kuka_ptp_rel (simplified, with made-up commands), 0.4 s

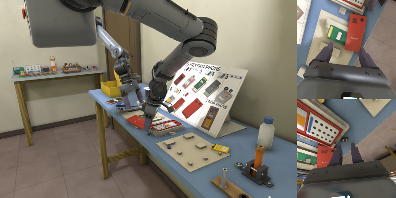R joints 68 13 -113 89 -55 -8 27, 327 6 967, -19 18 -97, -69 -72 0, 30. L joints 80 54 -125 120 -31 -26 -118, 355 186 1029, 20 -28 -94, -96 -23 -13, 80. Torso joints 671. Base. Camera -99 -756 1382, 47 83 -30, 86 -50 -2

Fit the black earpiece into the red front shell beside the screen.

R: PTP_REL {A1 -0.92, A2 -0.33, A3 -0.43, A4 -1.19, A5 0.76, A6 -0.24, A7 -0.85}
